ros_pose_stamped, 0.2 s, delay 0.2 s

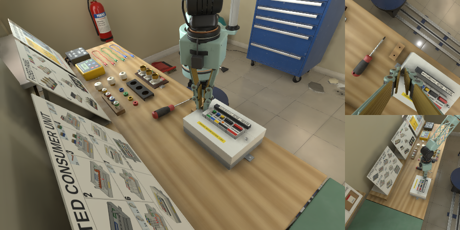R 767 288 93, 1 0 -100, -1 100 0, 13. Base. Camera 1275 465 534, -63 -39 -67, -44 89 -10
pose: {position: {x: 0.7667, y: 0.2880, z: 0.0930}, orientation: {x: -0.007, y: 1.000, z: 0.000, w: 0.003}}
gripper: {position: 0.0128}
base: {forward: 0.0000, left: 0.0000, turn_left: 0.000}

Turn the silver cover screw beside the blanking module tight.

pose: {position: {x: 0.7687, y: 0.2838, z: 0.0924}, orientation: {x: -0.334, y: 0.943, z: 0.001, w: 0.002}}
gripper: {position: 0.0127}
base: {forward: 0.0000, left: 0.0001, turn_left: 0.000}
